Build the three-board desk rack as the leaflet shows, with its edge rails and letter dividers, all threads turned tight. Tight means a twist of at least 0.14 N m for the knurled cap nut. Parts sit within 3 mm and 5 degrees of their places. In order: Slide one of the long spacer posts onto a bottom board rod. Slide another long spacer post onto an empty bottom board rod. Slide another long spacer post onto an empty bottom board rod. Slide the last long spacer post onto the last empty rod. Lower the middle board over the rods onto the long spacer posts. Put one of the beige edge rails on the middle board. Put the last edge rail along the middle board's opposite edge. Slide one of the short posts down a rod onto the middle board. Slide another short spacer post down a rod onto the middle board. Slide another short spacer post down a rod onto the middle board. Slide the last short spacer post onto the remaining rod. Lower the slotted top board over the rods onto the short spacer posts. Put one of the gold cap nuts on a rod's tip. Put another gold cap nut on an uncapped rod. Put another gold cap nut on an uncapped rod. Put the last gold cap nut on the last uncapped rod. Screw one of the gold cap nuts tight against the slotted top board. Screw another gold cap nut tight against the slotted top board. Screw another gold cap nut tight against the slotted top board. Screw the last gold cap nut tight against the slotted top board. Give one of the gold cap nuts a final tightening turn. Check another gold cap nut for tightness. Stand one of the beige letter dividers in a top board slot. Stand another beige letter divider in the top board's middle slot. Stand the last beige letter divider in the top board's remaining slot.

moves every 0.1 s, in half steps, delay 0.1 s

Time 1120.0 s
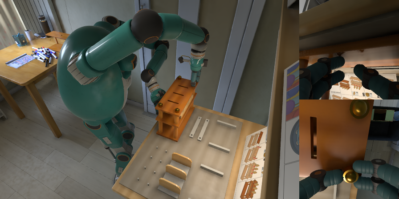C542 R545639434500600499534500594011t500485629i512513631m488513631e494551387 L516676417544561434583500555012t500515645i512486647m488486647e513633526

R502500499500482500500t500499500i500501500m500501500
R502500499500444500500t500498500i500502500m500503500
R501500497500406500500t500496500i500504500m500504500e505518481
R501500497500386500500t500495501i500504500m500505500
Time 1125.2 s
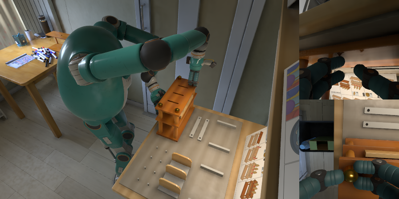C542 R546639435500600500442500418010t500486629i512514631m488512631e500567377 L516676417544561434583500555012t500515645i512486647m488486647e513633526

R504500499503614501500i500497499e495480508
R504500499503616501500
R503500497501616502500i500497498
R503500497501616502500
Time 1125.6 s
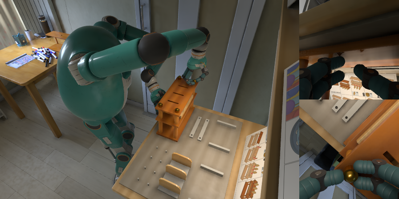C542 R546639435500600500401500490011t500485629i512514631m488513631e499563379 L516676417544561434583500555012t500515645i512486647m488486647e513633526

R501500497501616502500e492476514
R501500497501614502500m500497498
R501500497501616502500
R500500496501618502500
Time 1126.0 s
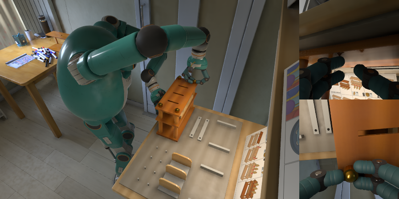C542 R546639434500600500427500568011t500485629i512514631m488512631e497558381 L516676417544561434583500555012t500515645i512486647m488486647e512633526

R500500496501618502500
R499500498501616502500e491470521
R499500498500616500500
R499498498500610500500
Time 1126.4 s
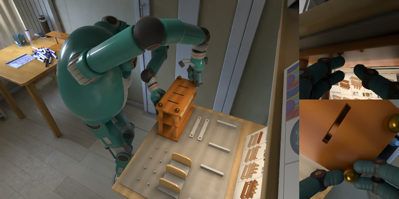C542 R546639434500600500504500600010t500486629i512514630m488512630e495553386 L516676417544561434583500555012t500515645i512486646m488486647e513633526

R499498498501570502500t500503499
Ri500496498
R501498497500504500500t500502499
Ri500497499
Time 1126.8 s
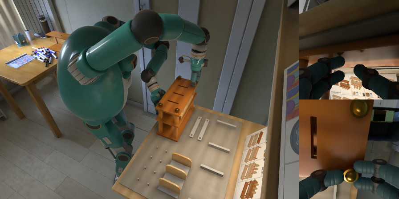C542 R545639434500600500534500594010t500486629i512514631m488513630e495551387 L516676417544561434583500555012t500515645i512486647m488486647e513633526

hold
R502500499500498500500t500501500i500497499m500498499
R502500499500494500500i500499500m500499500
R502500499500482500500t500499500i500501500m500501500
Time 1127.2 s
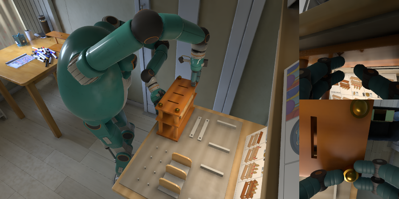C542 R545639434500600499533501595011t500485629i512514631m488513631e495551387 L516676417544561434583500555012t500515645i512486647m488486647e513633526

R502500499500444500500t500498500i500503500m500502500
R502500499500404500500t500496500i500504500m500504500
R500502500499386498500t500495500i500504499m500505500
R500502500499382498500m500505500
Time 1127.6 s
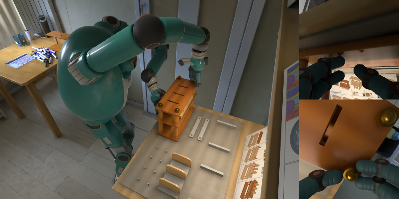C542 R546639434500600500474500597018t500482629i512518631m488516631e496555383 L516676417544561434583500555012t500515645i512486647m488486647e513633526

R500500500499382498500
R503500501499384498500e506520489
R503500501497382499500
R501500502497382499500
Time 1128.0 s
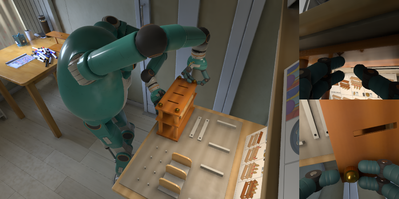C542 R546638434501600500409501542023t500480629i512519631m488519631e497560380 L516676417544561434583500555012t500515645i512486647m488486647e513633526

R499504503498382501500 Li500497501
R501502502500382500500
R501500502499382498500e505518490
R498500501499382498500
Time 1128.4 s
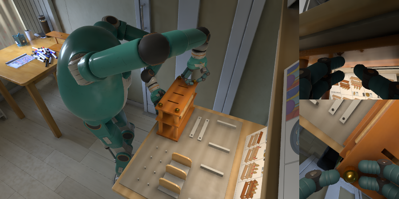C542 R546639435500600500409500458023t500480629i512519631m488519631e499565378 L516676417544561434583500555012t500515645i512486646m488486647e513633526

R498500501499382498500
R498502501499382498500
R498500501499382498500e502512493
R498500501499384498500
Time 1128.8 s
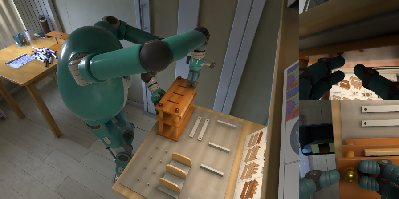C542 R545639435500600500474500403023t500480629i512519631m488519631e500569376 L516676417544561434583500555012t500515645i512486646m488486647e513633526

R498500501499382498500
R499502498498382501500
R499500498497382499500
R499500498499382498500e502512493
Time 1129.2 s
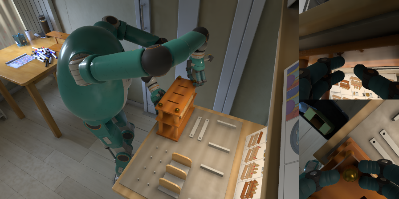C542 R545639435500600500557500418023t500480629i512519631m488519631e501573374 L516676417544561434583500555012t500515645i512486646m488486647e513633526

R499500496499384498500
R499500496500382500500
R499500498500382500500
R501502497499382498500e501510497
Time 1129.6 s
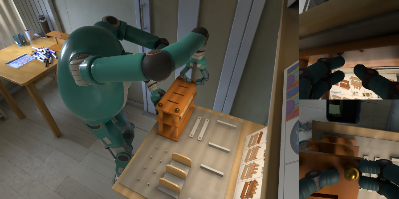C542 R545638434500600500599500490023t500480629i512519631m488519631e501576373 L516676417544561434583500555012t500515645i512486646m488486647e513633526

R501502497499382498500 Li500497502
R501500497499390498500
R502502499498430501500
R502500499498474501500
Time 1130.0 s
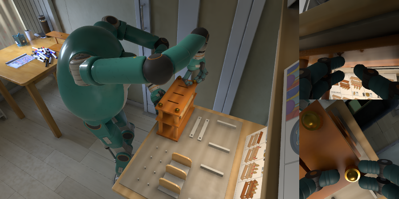C542 R545638434500600500581500559023t500480629i512519631m488519631e502578372 L516676417544561434583500555012t500515645i512486647m488486647e513633526

R500502500500496500500
hold
hold
R502500499500502500500t500505500i500496500m500496500
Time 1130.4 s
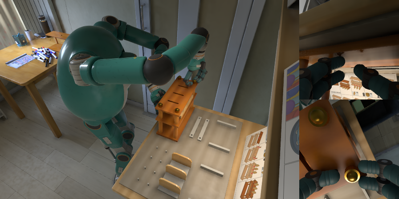C542 R545639434500600500580500560023t500480629i512519631m488519631e502579372 L516676417544561434583500555012t500515645i512486647m488486647e513633526

R502500499500504500500t500506500i500495500m500495500
R502500499500506500500i500495500m500495500
R500500500500510500500t500500499i500499500m500499500
R500500500500516500500t500502498i500497498m500497498
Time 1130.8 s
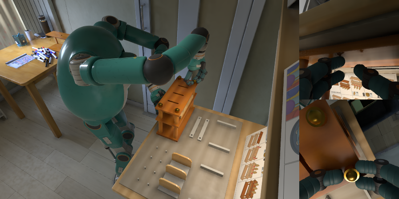C542 R545639434500600500583500556013t500485629i512516631m488515631e502578372 L516676417544561434583500555012t500515645i512486647m488486647e513633526

R500502500500526500500t500505497i500495497m500495497 Li500496501
R500502500501560502500m500496497
R500500500501596502500t500502499i500497498m500498499e497484503
R500500500501612502500t500503499i500496498m500498499
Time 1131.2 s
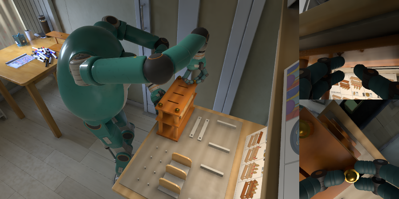C542 R545639434500600500599500517011t500486628i512515630m488513629e501577373 L516676417544561434583500555012t500515645i512486646m488486647e513633526

R500500500500616500500t500503498m500497499
R500500500501616502500t500504498i500495498
R501500502501618502500t500505497i500495497m500496498e496480506
R503500501501616502500t500507497i500492497m500494498
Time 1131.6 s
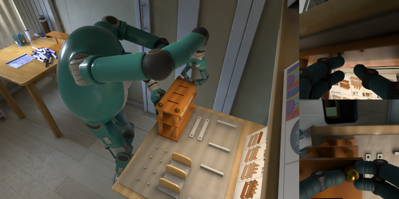C542 R545639435500600500578500437010t500486628i512514630m488513629e501574374 L516676417544561434583500555012t500515645i512485646m488486647e513633526

R502500499500616500500 Li500497502
R502498499502616499500i500493497m500495498
R502500499503616501500i500494497m500496498e496482506
R502500499503616501500t500506497
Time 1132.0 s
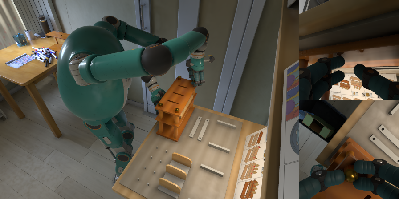C542 R545639435500600500503500400010t500486628i512514630m488512630e500570375 L516676417544561434583500555012t500515645i512486647m488486647e513633526

R502500499501614502500t500505498i500495498m500497499 Li500497501
R504500499501616502500
R504500499501618502500i500496498e495478510
R503500497503616501500t500504498m500498499
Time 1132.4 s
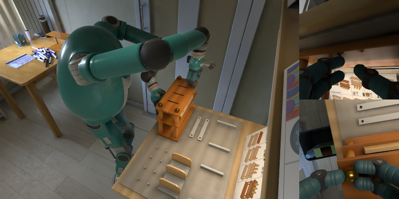C542 R546639435500600500426500432010t500486629i512514631m488513630e500566377 L516676417544561434583500555012t500515645i512486646m488486647e513633526

R503500497503616501500
R501500497501616502500
R501500497501616502500i500497498e492476514
R501500497501616502500
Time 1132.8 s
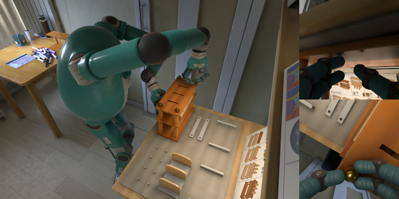C542 R546639435500600500401500511010t500486629i512514630m488513630e498562379 L516676417544561434583500555012t500515645i512486646m488486647e513633526

R501500497500616500500
R500500496501616502500t500503498i500496498
R499500496503614501500 Li500498502
R499500498501616502500e491472516
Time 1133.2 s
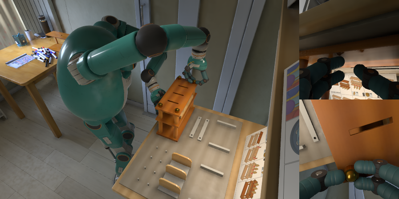C542 R546639434500600500443500582010t500486628i512514631m488513630e497558382 L516676417544561434583500555012t500515645i512486646m488486647e512633526

R499498498501616502500
R499498498501618502500t500504498
R499498498500610500500m500497499
R500498500500568500500 Li500497501
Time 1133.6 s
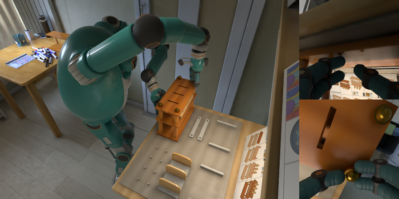C542 R545639434500600500524500597010t500487628i512515631m488513630e495552386 L516676417544561434583500555012t500515645i512486647m488486647e513633526

R502498499500524500500
Rt500502499 Li500497501
Ri500497498m500498499
hold
